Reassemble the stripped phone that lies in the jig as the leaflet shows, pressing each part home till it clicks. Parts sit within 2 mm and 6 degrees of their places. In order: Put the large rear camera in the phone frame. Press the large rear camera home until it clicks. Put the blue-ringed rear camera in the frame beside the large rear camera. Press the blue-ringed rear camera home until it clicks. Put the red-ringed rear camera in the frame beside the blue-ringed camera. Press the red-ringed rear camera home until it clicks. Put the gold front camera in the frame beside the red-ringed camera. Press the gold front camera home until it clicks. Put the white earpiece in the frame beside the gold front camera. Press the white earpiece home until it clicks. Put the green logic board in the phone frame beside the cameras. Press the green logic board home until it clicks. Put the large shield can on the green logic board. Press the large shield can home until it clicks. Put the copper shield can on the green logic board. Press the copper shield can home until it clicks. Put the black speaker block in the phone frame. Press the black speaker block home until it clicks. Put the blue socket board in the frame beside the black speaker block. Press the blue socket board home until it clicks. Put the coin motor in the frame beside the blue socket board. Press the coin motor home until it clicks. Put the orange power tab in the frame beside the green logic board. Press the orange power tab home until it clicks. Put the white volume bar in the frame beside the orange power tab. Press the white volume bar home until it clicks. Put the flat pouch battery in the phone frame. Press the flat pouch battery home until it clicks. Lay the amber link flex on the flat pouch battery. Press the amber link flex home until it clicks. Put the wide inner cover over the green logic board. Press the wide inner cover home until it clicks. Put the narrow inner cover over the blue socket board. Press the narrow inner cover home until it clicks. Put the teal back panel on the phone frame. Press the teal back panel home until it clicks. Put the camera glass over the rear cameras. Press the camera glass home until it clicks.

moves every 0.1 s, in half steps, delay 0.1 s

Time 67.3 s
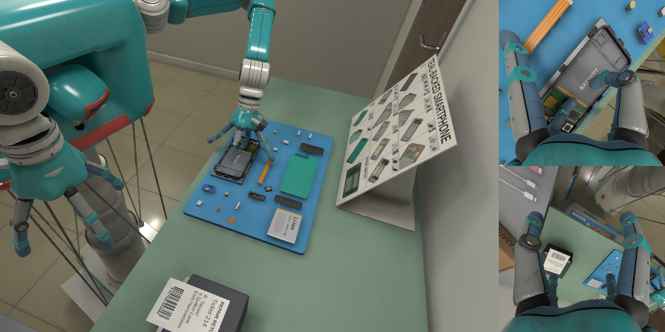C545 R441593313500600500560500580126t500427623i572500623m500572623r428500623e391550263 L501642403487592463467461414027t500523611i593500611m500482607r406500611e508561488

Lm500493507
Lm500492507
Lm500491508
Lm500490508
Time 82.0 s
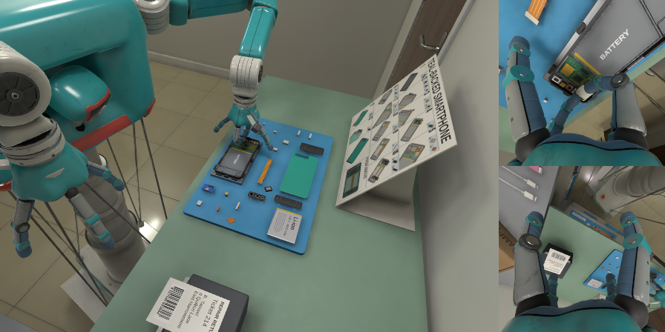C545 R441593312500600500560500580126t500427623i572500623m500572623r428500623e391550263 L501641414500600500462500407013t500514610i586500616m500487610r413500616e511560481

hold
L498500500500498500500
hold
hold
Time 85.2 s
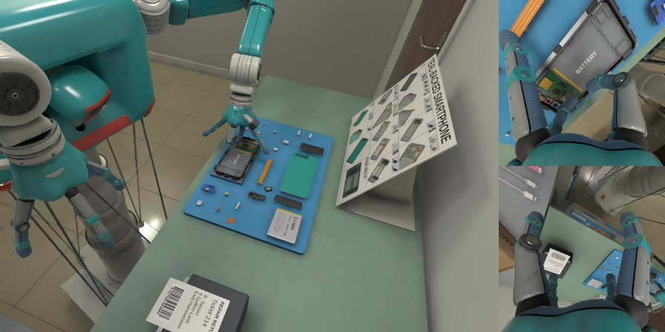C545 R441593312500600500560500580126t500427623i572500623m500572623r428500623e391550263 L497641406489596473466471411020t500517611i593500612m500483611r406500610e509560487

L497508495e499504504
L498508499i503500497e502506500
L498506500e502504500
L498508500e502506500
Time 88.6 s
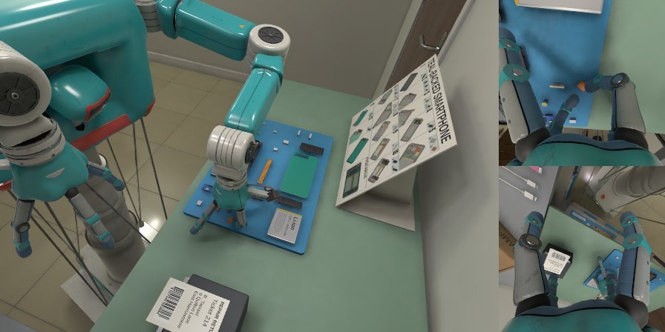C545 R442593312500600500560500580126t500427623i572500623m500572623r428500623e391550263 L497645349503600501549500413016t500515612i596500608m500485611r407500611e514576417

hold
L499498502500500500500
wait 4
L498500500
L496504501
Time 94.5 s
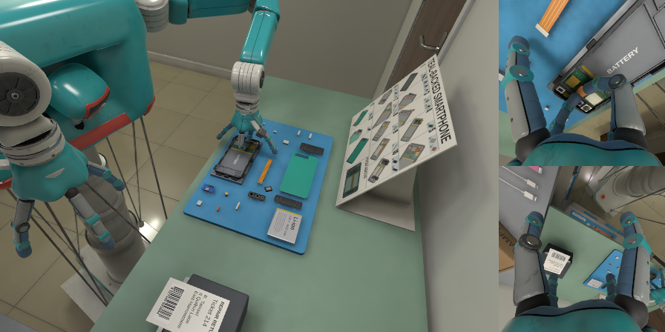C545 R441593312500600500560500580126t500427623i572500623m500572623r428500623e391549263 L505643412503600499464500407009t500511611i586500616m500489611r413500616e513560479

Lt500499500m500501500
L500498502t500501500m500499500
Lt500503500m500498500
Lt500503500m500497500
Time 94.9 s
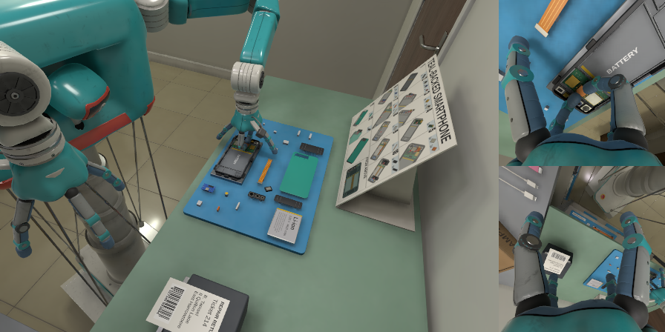C545 R441593312500600500560500580126t500427623i572500623m500572623r428500623e391549263 L505644412503600499464500407009t500512611i586500616m500489611r413500616e513560479

L498498500
hold
Lm500497501
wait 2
L497488497495500503500
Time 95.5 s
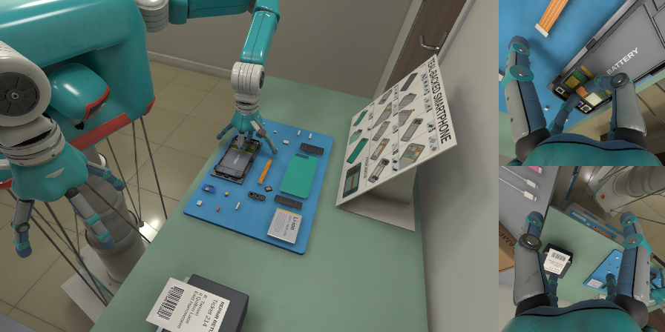C545 R441593312500600500560500580126t500427623i572500623m500572623r428500623e391549263 L505644412503600499464500407014t500514611i586500616m500487611r413500616e513560479

L496478493489500507500m500497501
L494480485484500508500i504500498m500499500r496500497
L491488480476500512500i507500495r494500495
L490494478474500513500i507500495m500501500r493500494
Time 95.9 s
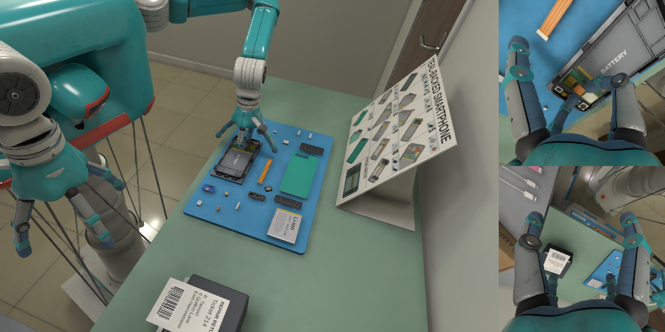C545 R441593312500600500560500580126t500427623i572500623m500572623r428500623e391549263 L504641409498599489464489407017t500514611i589500614m500484611r412500615e511558483

L490498478474500513500m500501500r494500495
L491502482480502509500i503500497
L495506489485502508500i503500497r497500498
L499508494493500504500i503500497
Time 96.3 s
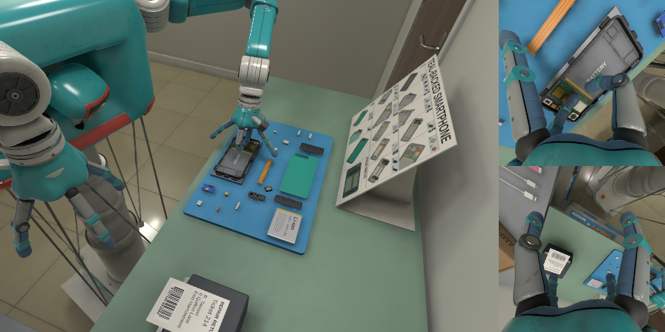C545 R441593312500600500560500580126t500427623i572500623m500572623r428500623e391549263 L502641405489596473466471411016t500515611i593500611m500485611r405500609e509559486

L498508499i502500498
L498506500
L498508500
L498510500i502500498
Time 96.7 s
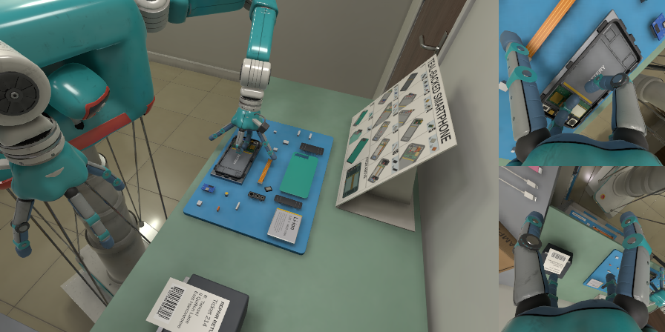C545 R441593313500600500560500580126t500427623i572500623m500572623r428500623e391549263 L502642404489595471466469411015t500515611i592500612m500486611r404500609e509560486

L498514500i504500496
L498514499
L497514497m500497503
L497514497
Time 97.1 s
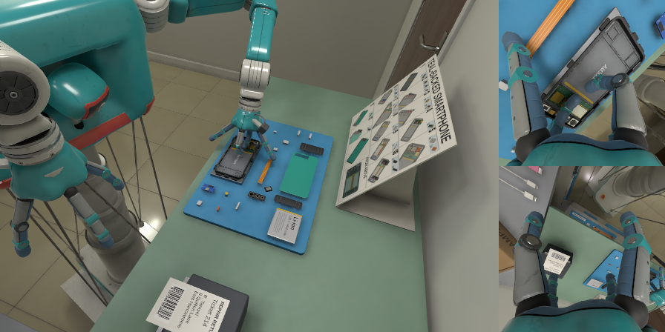C545 R441593313500600500560500580126t500427623i572500623m500572623r428500623e391549262 L503643405489595472466470411013t500515611i592500612m500488609r404500609e509560485

Lm500496504
hold
Lm500495505
L497512497
L495498497m500494506
L497482495
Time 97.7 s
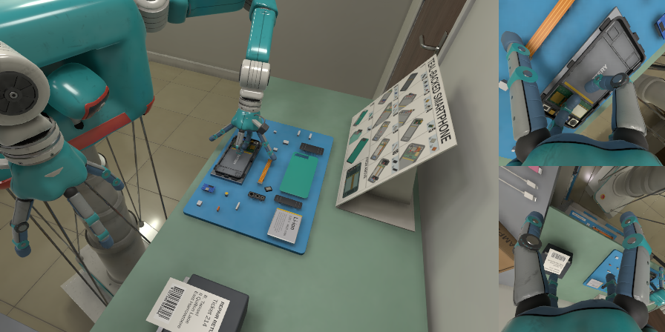C545 R441593312500600500560500580126t500427623i572500623m500572623r428500623e391549263 L502642404489595472466470411016t500514611i592500612m500485612r404500609e509560485

L506466484502496500500
L517454469507488494500m500499500
L526460450511482493500m500502498e525496446
L537474435516478492500m500503497e536502421
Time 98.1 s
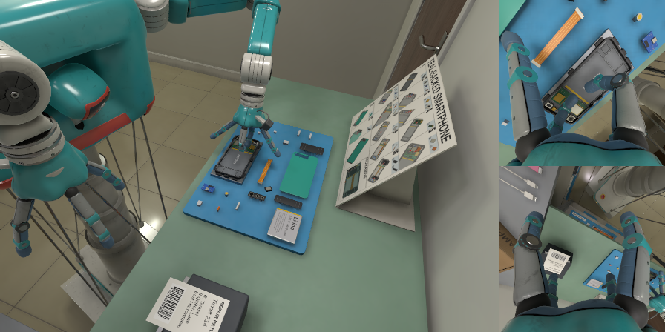C545 R441593313500600500560500580126t500427623i572500623m500572623r428500623e391550263 L506635398494597476472475407018t500515611i592500612m500483614r404500609e513558479

L541488428518476491500
L541496428520474489500
L540510430520476491500
L537522435519478493500t500503500m500497500
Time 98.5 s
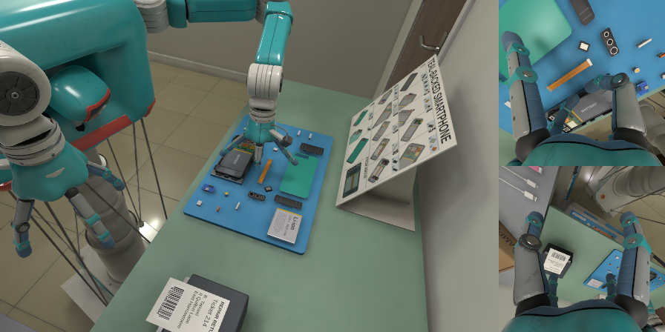C545 R441593312500600500560500580126t500427623i572500623m500572623r428500623e391550263 L516636381504600493491493401016t500515611i592500612m500485612r404500609e519562458

L528532449513482495500
L520534466509488496500
L510530483505494497500
L504524493
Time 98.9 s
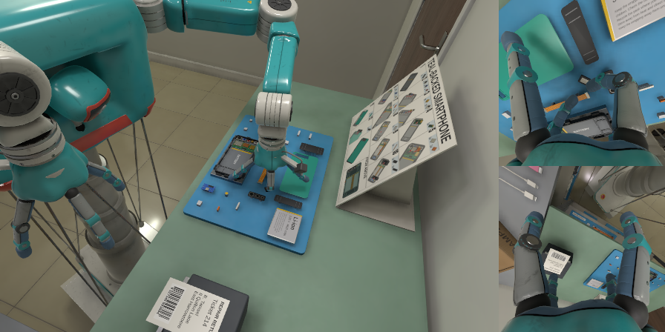C545 R441593312500600500560500580126t500427623i572500623m500572623r428500623e391550263 L520642374506600500498500400022t500517611i592500612m500482612r404500609e520567444

L501512498
L498502500
hold
hold
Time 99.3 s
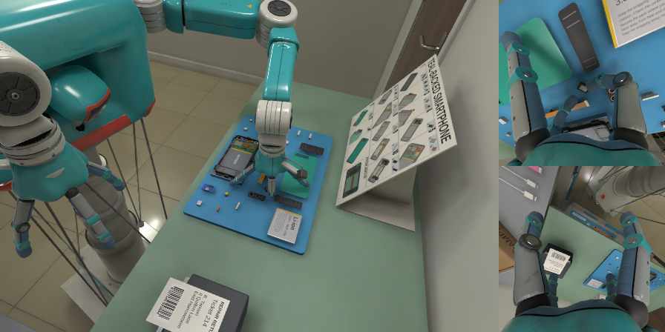C545 R441593312500600500560500580126t500427623i572500623m500572623r428500623e391550263 L520644374507600499498500400022t500518611i592500612m500482612r404500609e520568444

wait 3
L499502502500498500500
L499508502500498502500
L498510500
L498510500
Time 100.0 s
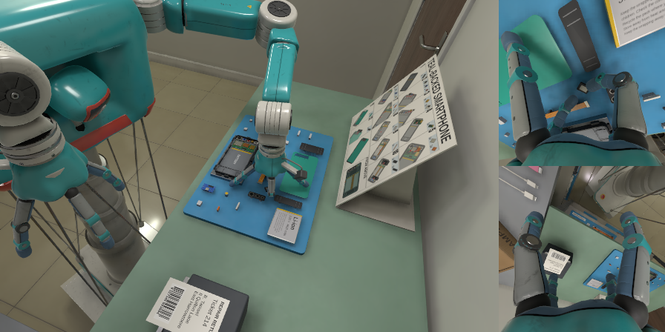C545 R441593312500600500560500580126t500427623i572500623m500572623r428500623e391550263 L520646374506600500499500400022t500518611i592500612m500482612r404500609e520569444

L498506500
L498502500
Lr499500499
L500500502t500498499m500503498r501500500
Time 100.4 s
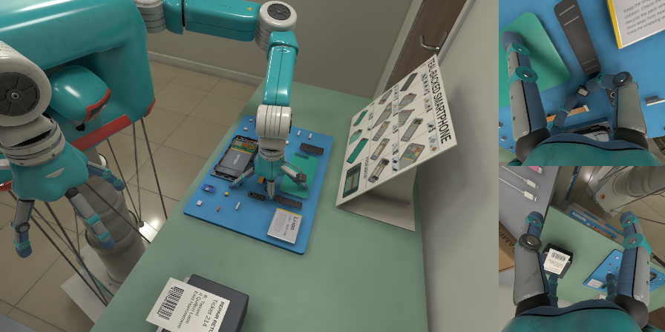C545 R441593312500600500560500580126t500427623i572500623m500572623r428500623e391550263 L520647374506600500499500400020t500517611i592500612m500483611r404500609e520570443

Li502500498r502500502
Li501500499r503500502
Lr503500502
Li501500499r503500503
Lr505500504
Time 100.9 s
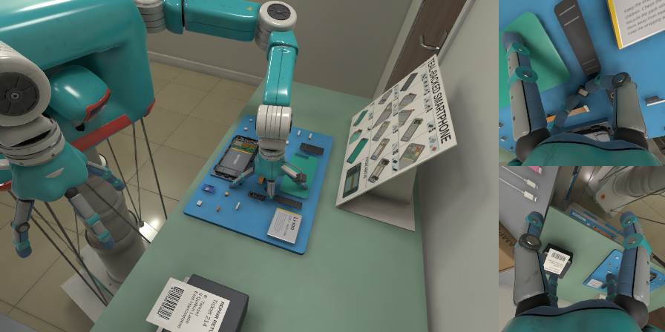C545 R441593312500600500560500580126t500427623i572500623m500572623r428500623e391550263 L520647374506600500499500400016t500515610i592500612m500486610r404500609e520570443

Lr505500504
Lm500501500r505500504
Lt500499500r505500504
Lr504500504
hold
Lr505500504
Lm500501500r503500503
hold
Lt500499500r504500503
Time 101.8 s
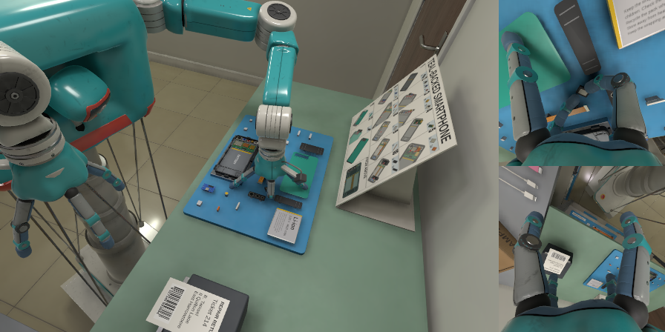C545 R441593312500600500560500580126t500427623i572500623m500572623r428500623e391550263 L520647374506600500499500400014t500514610i592500612m500487610r404500609e520570443

Li501500499r503500503
L498500500
Lr504500504
Lm500501500r504500503
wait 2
Lt500499500
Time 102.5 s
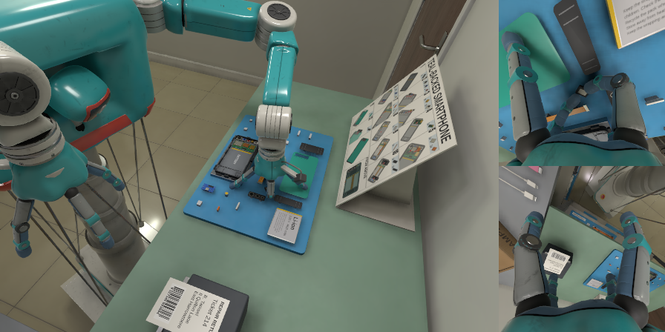C545 R441593312500600500560500580126t500427623i572500623m500572623r428500623e391550263 L520647374505600500499500400013t500514610i592500612m500487610r406500610e520570443

hold
hold
hold
Lm500501500
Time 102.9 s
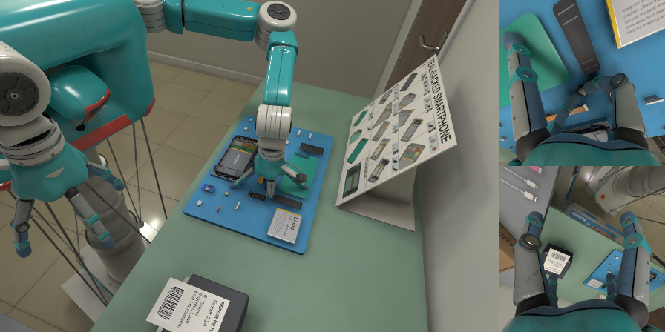C545 R441593312500600500560500580126t500427623i572500623m500572623r428500623e391550263 L520647374505600500499500400011t500513610i592500612m500488610r406500610e520570443

hold
hold
Lt500499500
hold
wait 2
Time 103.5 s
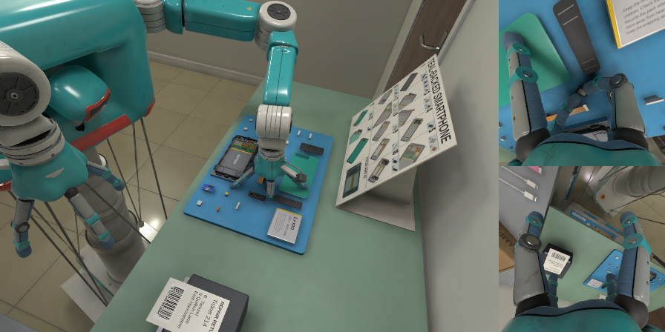C545 R441593312500600500560500580126t500427623i572500623m500572623r428500623e391550263 L520647374505600500499500400010t500512610i592500612m500488610r406500610e520570443

Lm500501500
hold
hold
Lt500499500
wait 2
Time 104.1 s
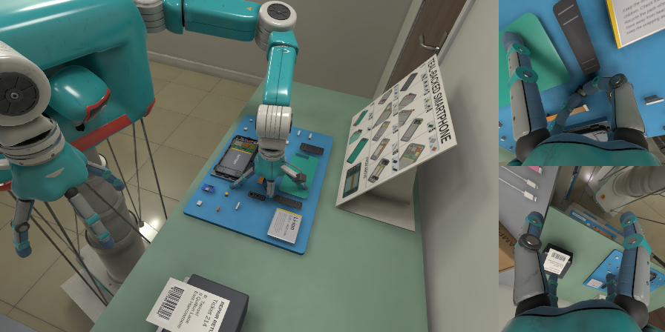C545 R441593312500600500560500580126t500427623i572500623m500572623r428500623e391550263 L520647374505600500499500400008t500511610i592500612m500489610r406500610e520570443

hold
hold
Lm500501500
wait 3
Lt500499500
hold
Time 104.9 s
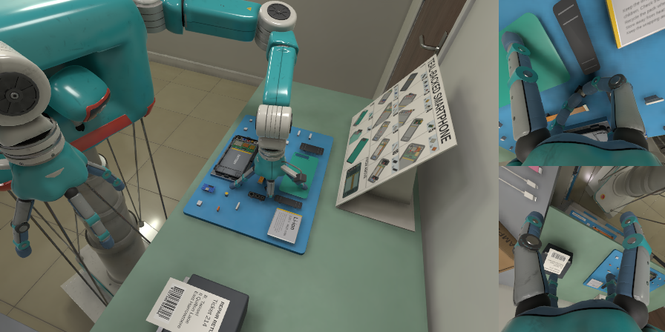C545 R441593312500600500560500580126t500427623i572500623m500572623r428500623e391550263 L520647374505600500499500400007t500511610i592500612m500490610r406500610e520570443

hold
hold
hold
hold
L500498502i498500502r503500503
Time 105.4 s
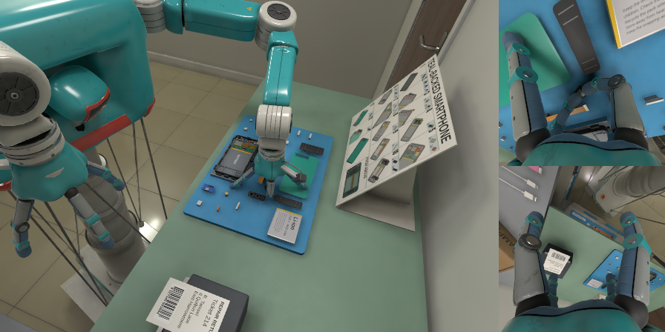C545 R441593312500600500560500580126t500427623i572500623m500572623r428500623e391550263 L520647374505600500499500400007t500510610i592500612m500490610r406500610e520570443

L500494502t500502500i503500498m500498501
L500484502t500504501i504500497m500496502r498500498
L496472501500498500500i503500497
L478464502498500509500i503500497m500497501
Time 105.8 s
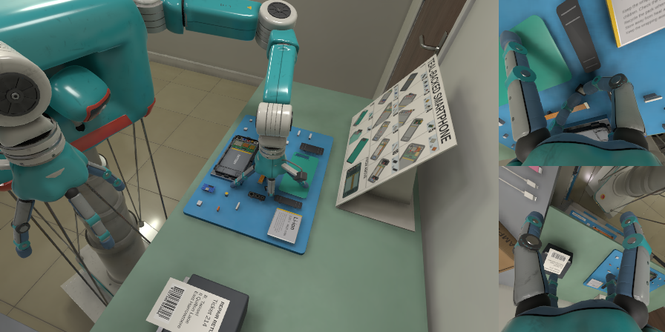C545 R442593312500600500560500580126t500427623i572500623m500572623r428500623e391550263 L520644374505600500500500400012t500513611i594500611m500487611r406500611e520568444

L460462504499500519500i503500497r498500498
L450470505500500525500
L443480504501500527500
L448490505502500524500
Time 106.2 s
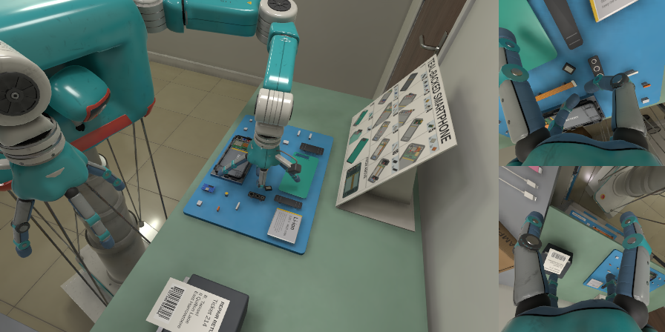C545 R442593312500600500560500580126t500427623i572500623m500572623r428500623e391550263 L510638375489599499500499400015t500514611i596500608m500486611r404500609e520567446

L456494505501500520500
L466500503500500516500
L478502502499500513500
L488500501
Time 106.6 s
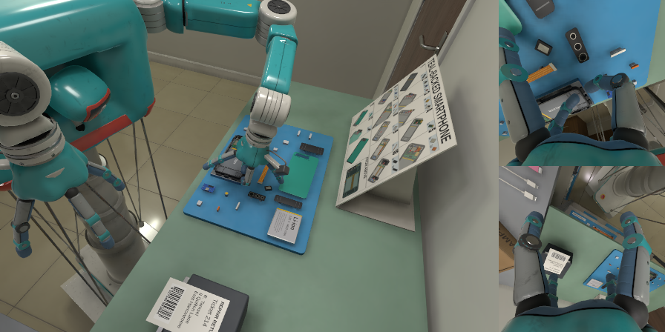C545 R441593312500600500560500580126t500427623i572500623m500572623r428500623e391550263 L502638375476597500500500400015t500514611i596500608m500486611r404500609e520569446

hold
hold
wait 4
L496502501500500506500
L494508501501500510500
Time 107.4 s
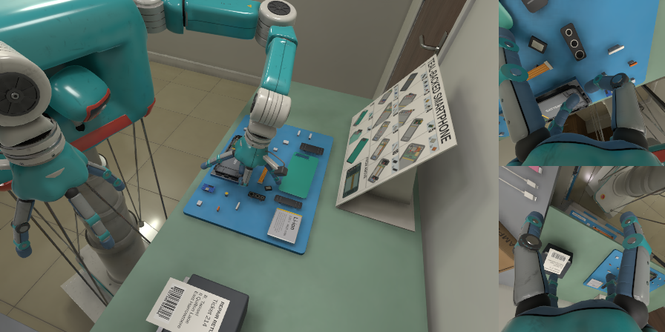C545 R441593312500600500560500580126t500427623i572500623m500572623r428500623e391550263 L502638375475597499500499400015t500514611i596500608m500486611r404500609e520570447

L494512501500502508500
L496510501500502506500
hold
L498500500
